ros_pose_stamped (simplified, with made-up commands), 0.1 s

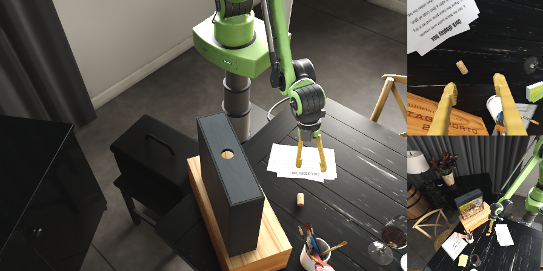R 409 649 196, 5 28 -96, -31 92 25, 64. Camera 1131 909 1186, -45 -47 -76, -69 72 -4
pose: {position: {x: 0.4090, y: 0.6486, z: 0.1961}, orientation: {x: -0.150, y: 0.978, z: 0.134, w: 0.047}}
gripper: {position: 0.0636}

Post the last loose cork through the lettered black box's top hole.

pose: {position: {x: 0.4077, y: 0.6473, z: 0.1555}, orientation: {x: -0.208, y: 0.968, z: 0.106, w: 0.088}}
